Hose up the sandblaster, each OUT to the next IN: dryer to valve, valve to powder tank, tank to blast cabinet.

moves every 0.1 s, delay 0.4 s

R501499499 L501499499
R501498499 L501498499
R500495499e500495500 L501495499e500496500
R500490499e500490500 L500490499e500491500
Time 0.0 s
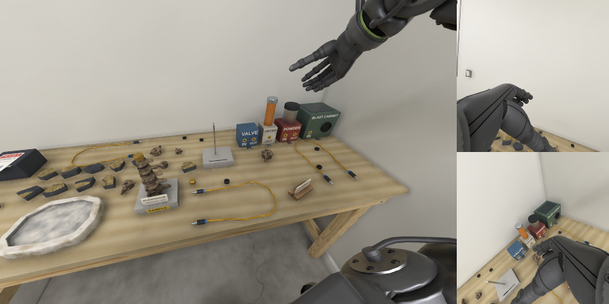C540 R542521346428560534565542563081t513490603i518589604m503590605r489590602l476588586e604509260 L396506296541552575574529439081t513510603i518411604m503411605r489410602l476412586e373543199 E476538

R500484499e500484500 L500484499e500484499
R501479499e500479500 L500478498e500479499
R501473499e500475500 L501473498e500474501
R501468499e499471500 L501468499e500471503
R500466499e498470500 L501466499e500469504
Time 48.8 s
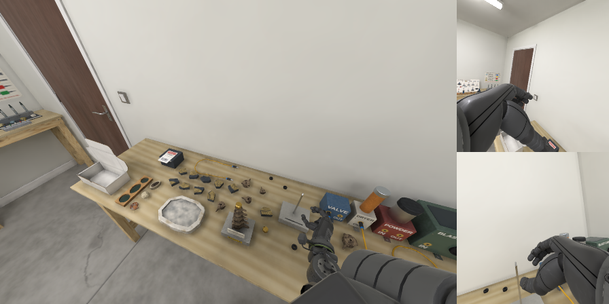C540 R571632320487547587583457535030t513518604i520561605m505560605r491533556l482532550e585606207 L396506297541552575574529439081t513510603i518411604m503411605r489410602l476412586e373542199 E476538

R458462480524486487500
R460463479524487488500e522496519
R463465478523488489500e528496529
R468469479521490490500e529497533
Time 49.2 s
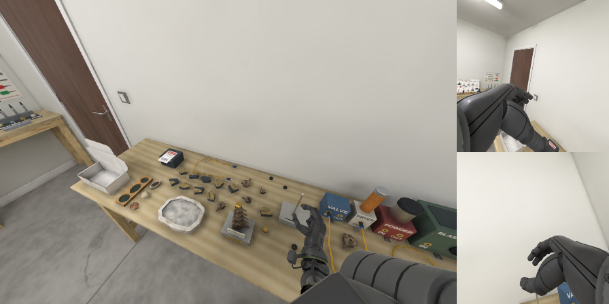C540 R558621315481530593571438534030t513518604i520561605m505560605r491533556l482532550e586603205 L396506297541552575574529439081t513510603i518411604m503411605r489410602l476412586e373542199 E476538

R473473481519492492500e522499528
R479478484516494493500e513500519
R484483486512495495500
R489489490508497497500
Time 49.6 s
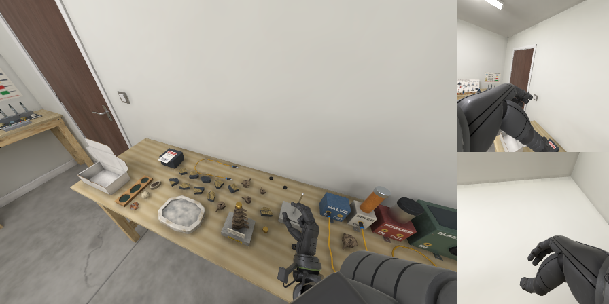C540 R545608309471510595557422526030t513518604i520561605m505560605r491533556l482532550e592601209 L396506297541552575574529439081t513510603i518411604m503411605r489410602l476412586e373542199 E476538

hold
hold
hold
R501500500
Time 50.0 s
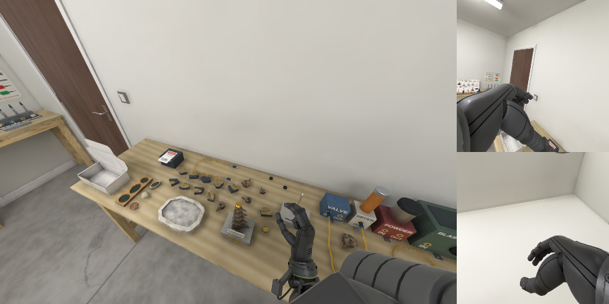C540 R537600303464496593549414515030t513518604i520561605m505560605r491533556l482532550e597601215 L396506297541552575574529439081t513510603i518411604m503411605r489410602l476412586e373542199 E476538

hold
hold
hold
R501500500
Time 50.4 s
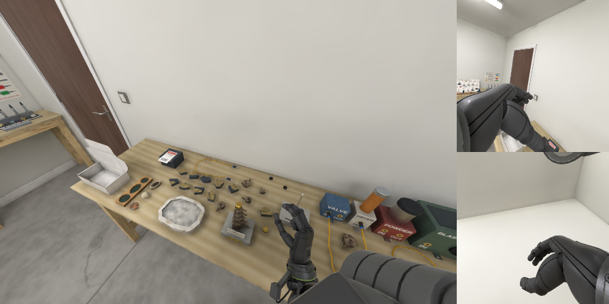C540 R535599302463493593547413512030t513518604i520561605m505560605r491533556l482532550e597601216 L396506297541552575574529439081t513510603i518411604m503411605r489410602l476412586e373543199 E476538

R502500500
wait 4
B500500497
B501501490
B501502483
B502504476
B502504469
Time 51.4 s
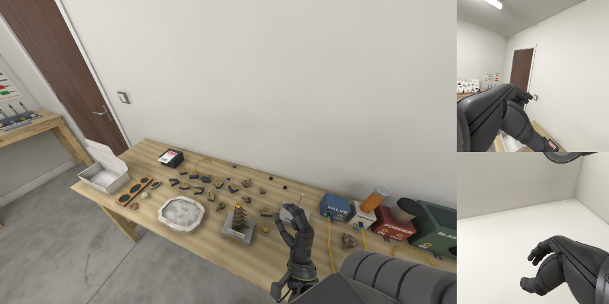C540 R536599302463493593547413512030t513518604i520561605m505560605r491533556l482532550e597601216 L396506297541552575574529439081t513510603i518411604m503411605r489410602l476412586e373543199 E476538

B503505462
B503506456
B504507450
B504507444
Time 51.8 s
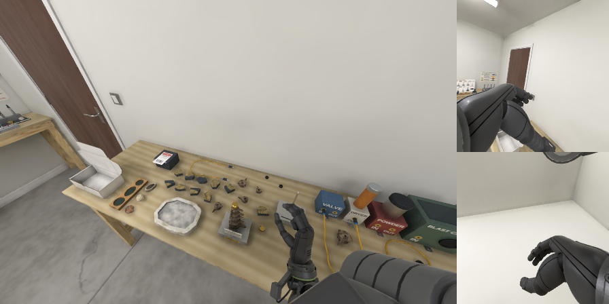C540 R536599302463493593547413512030t513518604i520561605m505560605r491533556l482532550e597601216 L396506297541552575574529439081t513510603i518411604m503411605r489410602l476412586e372543199 E476538

B504508438
B505508434
B506509429
B506510425
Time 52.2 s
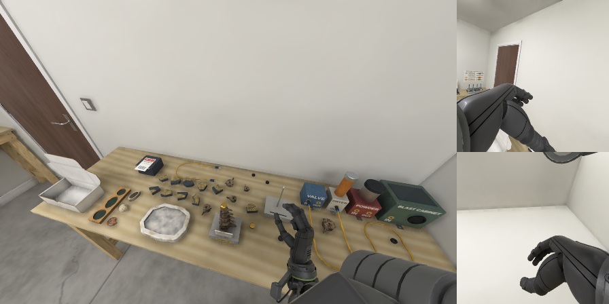C540 R536599302463493593547413512030t513518604i520561605m505560605r491533556l482532550e597601216 L396506297541552575574529439081t513510603i518411604m503411605r489410602l476412586e373543199 E476538

B506510421
B506510419
B506510417
B506511415
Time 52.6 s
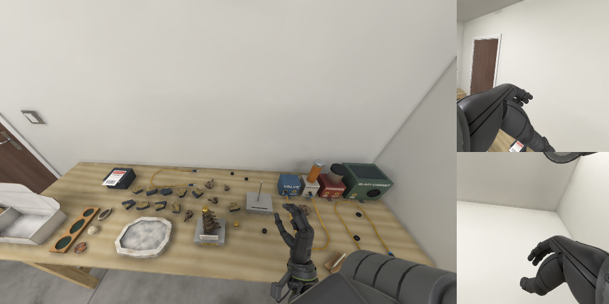C540 R536599302463493592547413512030t513518604i520561605m505560605r491533556l482532550e597601217 L396506297541552575574529439081t513510603i518411604m503411605r489410602l476412586e373543200 E476538

B507511413
B507511412
B507511412
B507511413
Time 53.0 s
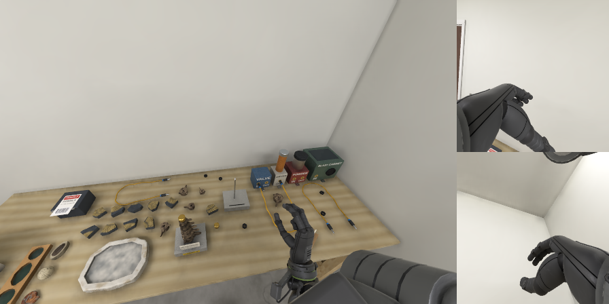C540 R536599302463493592547413512030t513518604i520561605m505560605r491533556l482532550e597601216 L396506297541552575574529439081t513510603i518411604m503411605r489410602l476412586e373543199 E476538

B507511414
B506511416
B506511418
B506510421
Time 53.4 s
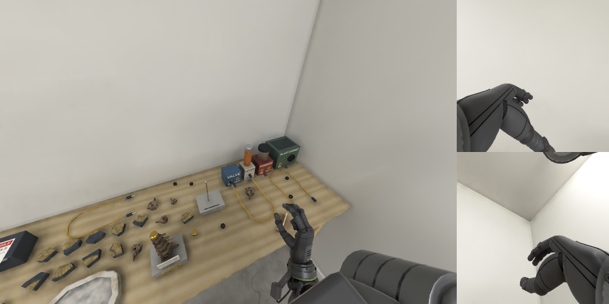C540 R536599302463493592547413512030t513518604i520561605m505560605r491533556l482532550e597601216 L396506297541552575574529439081t513510603i518411604m503411605r489410602l476412586e373543199 E476538

B506510425
B505509429
B505509433
B505508437
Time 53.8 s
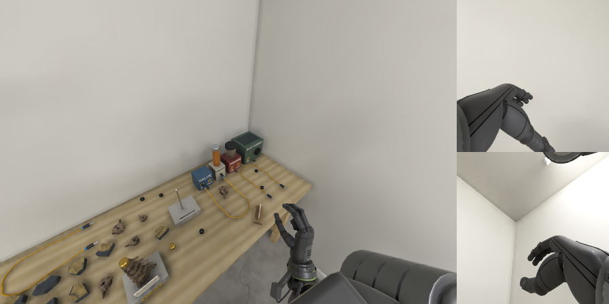C540 R536599302463493592547413512030t513518604i520561605m505560605r491533556l482532550e597601216 L396506297541552575574529439081t513510603i518411604m503411605r489410602l476412586e373543199 E476538

B504507443
B504506449
B503506455
B503505461
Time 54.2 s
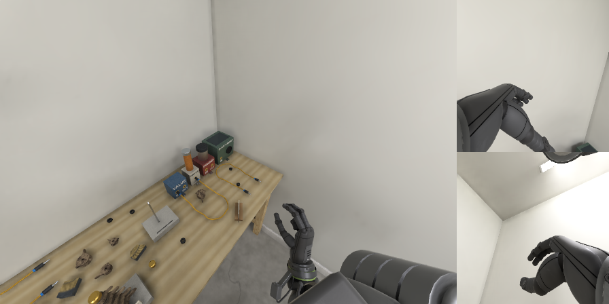C540 R536599302463493592547413512030t513518604i520561605m505560605r491533556l482532550e597601216 L396506297541552575574529439081t513510603i518411604m503411605r489410602l476412586e373543199 E476538

B502504467
B502503474
B501503482
B501502489
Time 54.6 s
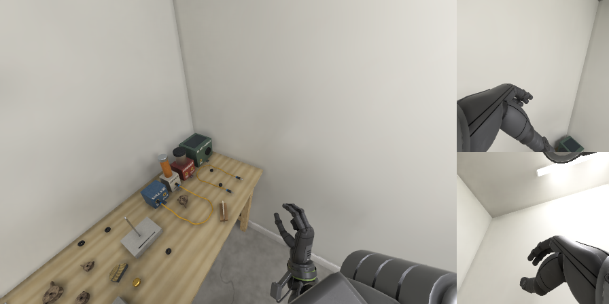C540 R536599302463493593547413512030t513518604i520561605m505560605r491533556l482532550e597601216 L396506297541552575574529439081t513510603i518411604m503411605r489410602l476412586e373543199 E476538

hold
hold
hold
hold
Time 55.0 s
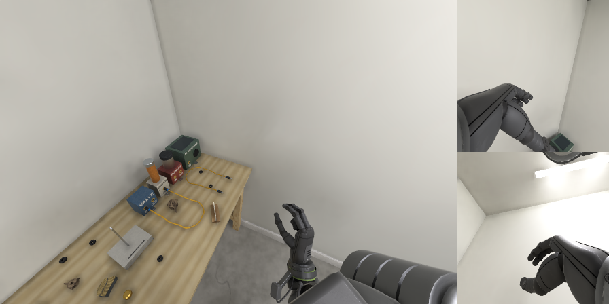C540 R536599302463493593547413512030t513518604i520561605m505560605r491533556l482532550e597601216 L396506297541552575574529439081t513510603i518411604m503411605r489410602l476412586e373543199 E476538

E502500
E517501
E543503
E577505
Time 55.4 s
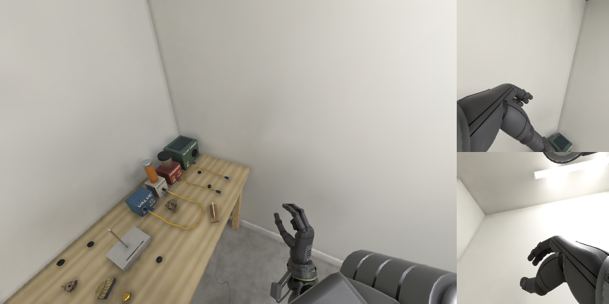C540 R536599302463493593547413512030t513518604i520561605m505560605r491533556l482532550e597601216 L396506297541552575574529439081t513510603i518411604m503411605r489410602l476412586e373543199 E476538

E609507
E634508
E650509
E656509
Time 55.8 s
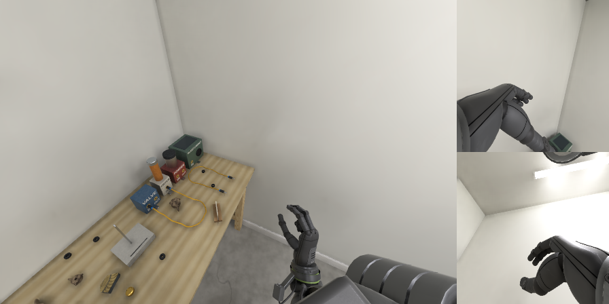C540 R540599300468493595548413510030t513518604i520561605m505560605r491533556l482532550e597601211 L401506302545552572570529435081t513510603i518411604m503411605r489410602l476412586e371542207 E479539

E651509
E635508
E609507
E575505
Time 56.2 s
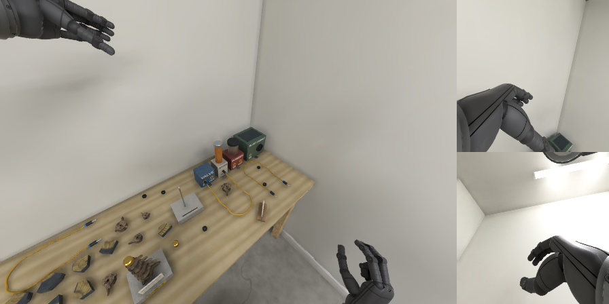C542 R572598270518493598547413485030t513518604i520561605m505560605r491533556l482532550e578600165 L451505340575552541530529409081t513510603i518411604m503411605r489410602l476412586e379542270 E508540

hold
hold
hold
hold
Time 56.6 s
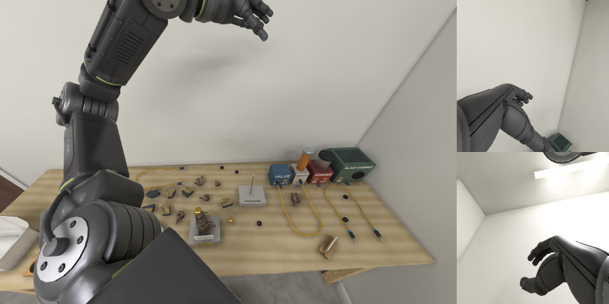C544 R585597221570493571530413461030t513518604i520561605m505560605r491533556l482532550e531599130 L524504347585552492474529408081t513510603i518411604m503411605r489410602l476412586e426541329 E542542

hold
hold
hold
hold
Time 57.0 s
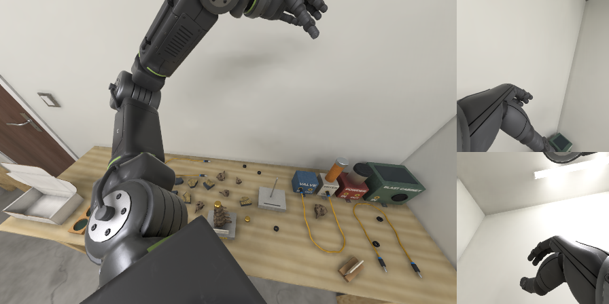C545 R584597209579493560524413458030t513518604i520561605m505560605r491533556l482532550e517599127 L541504342583552480461529413081t513510603i518411604m503411605r489410602l476412586e441540339 E550543

Lr500506501l500501500
Li501500500m501500500r500528499l501515506
Li502500500r501552479l504541500
Lm502500500r502549457l506553479
Lr500529459l504539462
Lr500507473l502515466
Lr500500490l500501483
Lr500499496l500500494
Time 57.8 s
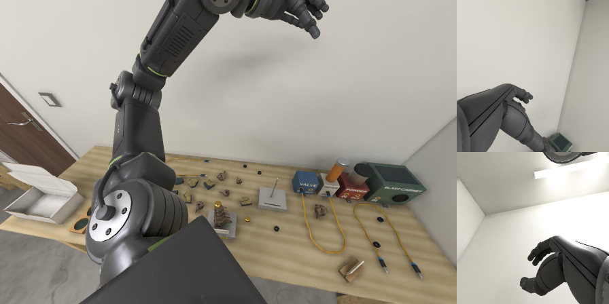C545 R584597209579493560524413458030t513518604i520561605m505560605r491533556l482532550e517599127 L541504342583552480461529413081t513510603i519411604m504411605r491438600l478428591e441540339 E551543

L502500498500502501500t500495501i500508501m500505500r501499498l501500496
L505501496500507502500t500490501i500513501m500511500
L508504494499513503500t500489501i500514501m500512500
L511510492498519503500t500487500i500511500m500512500
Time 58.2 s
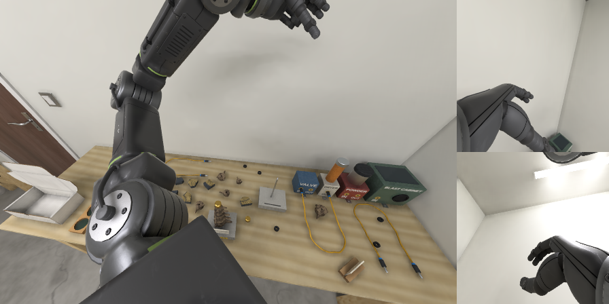C545 R584597209579493560524413458030t513518604i520561605m505560605r491533556l482532550e517599127 L541504342583552480461529413081t513511603i520411604m505411605r491467558l482467554e441540339 E551543

L511515491497524501500t500488500i500511500m500512500
L508518493497527497500t500488500i500511500m500512500
L501518500496526492500t500487500i500511500m500512500
L490517510495522486500t500495500i500501500m500502500
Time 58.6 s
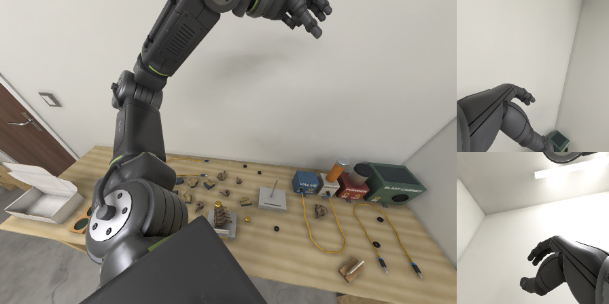C545 R584597209579493560524413458030t513518604i520561605m505560605r491533556l482532550e517599127 L543505341581554476455528415068t513502604i520423605m505420605r492466556l482467550e442540339 E551543

L476515522494512482500t501480496i499508498m500508498r500500498l500500499
L460514532495500482500t500499500i500502500m500504500r500501500l500501500
L447515537496490485500t500497500i500503500m500503500l500500501
L439517535497482491500t501485496i500510498m500510498r500500499l500500499
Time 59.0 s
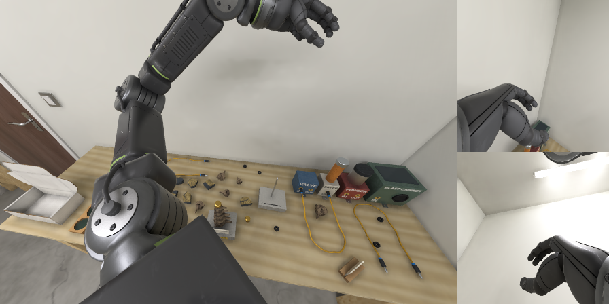C545 R584597209579493560524413458030t513518604i520561605m505560605r491533556l482532550e517599127 L545510338571552453434527429040t513488605i520436606m505434605r492466556l482467550e442544340 E551543

L436521530497479496500t500502500i501500500m500500501r500499500l500499500
L436526524497477502500t500504501m500499501e444503449
L438530519496477507500r500500501l500500501
L442535515496477512500m500498500
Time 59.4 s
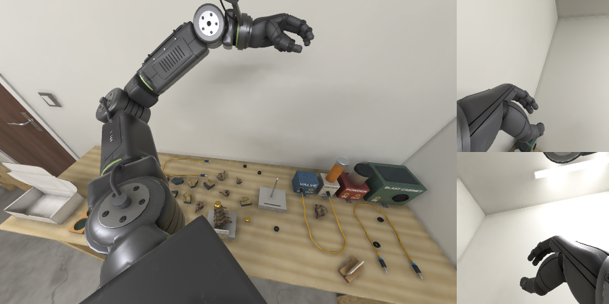C545 R584597209579493560524413458030t513518604i520561605m505560605r491533556l482532550e517599126 L536514346576536446435535432027t513480604i519440605m505440605r492467555l482468550e429550334 E551543

L447539512495479517500
L453542511495480522500
L461543510494483525500
L468543511493485528500
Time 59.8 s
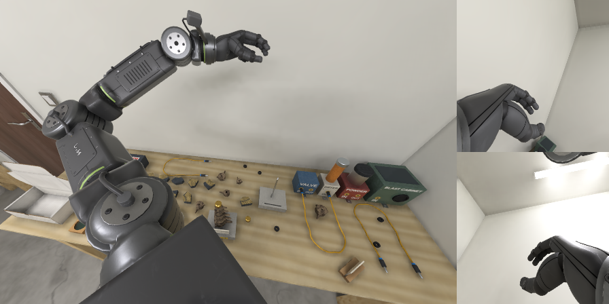C545 R584597209579493560524413458030t513518604i520561605m505560605r491533556l482532550e517599127 L516522357587533464454533418026t513480604i520441605m505440606r492466555l482467550e411551319 E551543

L474541513493487530500
L478540515493488532500
L480538517493489532500
L483537518494489532500
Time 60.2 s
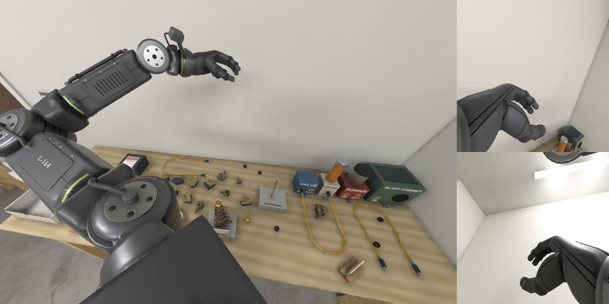C545 R584597209579493560524413458030t513518604i520561605m505560605r491533556l482532550e517599127 L500535361585548481468521407028t513481605i520440605m505440605r492466556l482467550e401547305 E551543

L485536520494490532500
L486536522494490532500
L487536524494490532500
L489538526495490532500e527488533
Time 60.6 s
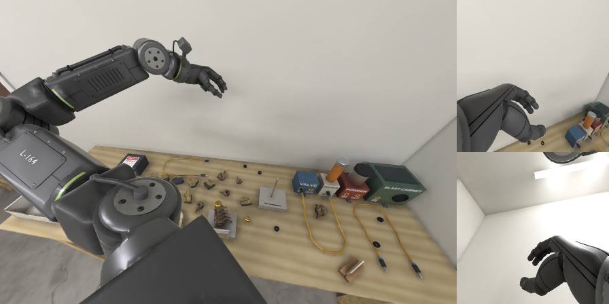C545 R584597209579493560524413457030t513518604i520561605m505560605r491533556l482532550e517599127 L492549366568572487477504403028t513481605i520440605m505440605r492466556l482467550e401539302 E551543

L491541528495490531500e531484533
L492546530496490529500e536480532
L493552531496490526500e540478531
L494558531497491523500e542485532
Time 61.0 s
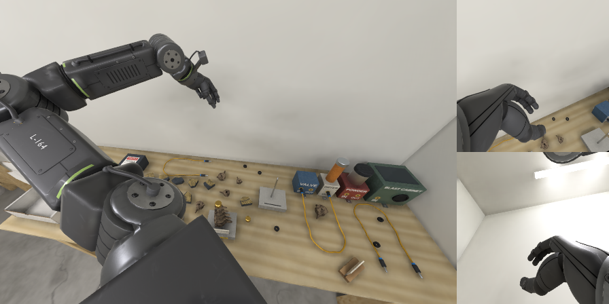C545 R584597209579493560524413457030t513518604i520561605m505560605r491533556l482532550e517599127 L486561373541590487488491401028t513481605i520440605m505440605r492466556l482467550e407533309 E551543

L493563529498491520500e537501532
L491568527498492516500e530519532
L488572525499494511500e521532528
L485575522500495507500e513539523
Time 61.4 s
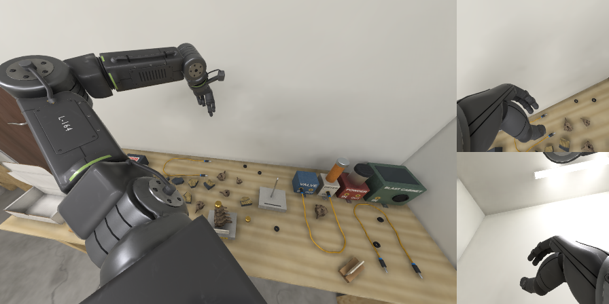C545 R584597209579493560524413458030t513518604i520561605m505560605r491533556l482532550e517599127 L482575382512598485503484401028t513481605i520440605m505440605r492466556l482467550e417528319 E551543

L482577518501497503500e506544517
L480578515502498500500e499546510
L477578511503500497500e494549505
L474577509504502495500
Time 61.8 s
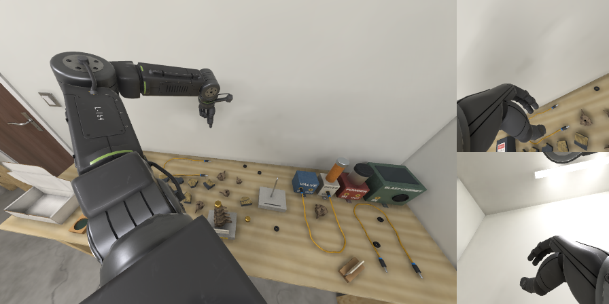C545 R584597209579493560524413458030t513518604i520561605m505560605r491533556l482532550e517599127 L478595391494598482515483403028t513481605i520440605m505440605r492466556l482467550e427530329 E551543

L471576505505504493500
L468575502506505492500
L466572498508506491500
L465568494509508490500
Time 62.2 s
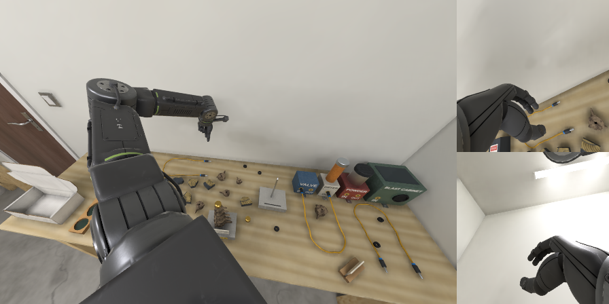C545 R584597209579493560524413458030t513518604i520561605m505560605r491533556l482532550e517599126 L473619397492598483518484403028t513481605i520440605m505440605r492466556l482467550e429544333 E551543

L467562490509509489500
L472556487508509490500
L478548486507509491500
L486541487506507493500
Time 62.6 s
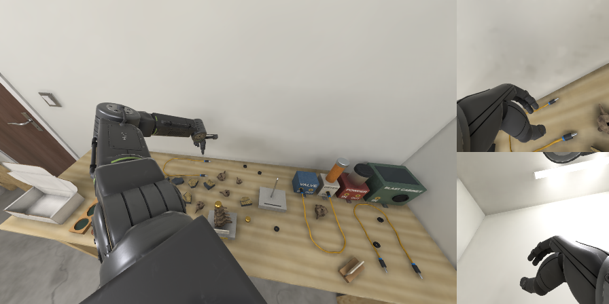C545 R584597209579493560524413458030t513518604i520561605m505560605r491533556l482532550e517599127 L463643399498599488513488402028t513481605i520440605m505440605r492466556l482467550e425557331 E551543

L493531490504505495500
L498519493
hold
hold
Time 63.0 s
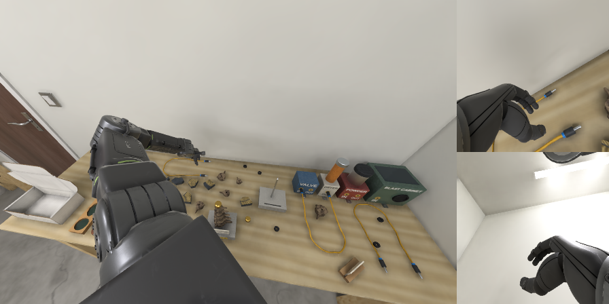C545 R584597209579493560524413458030t513518604i520561605m505560605r491533556l482532550e517599127 L454661397508600497504496400028t513481605i520440605m505440605r492466556l482467550e422565328 E551543

hold
hold
hold
hold
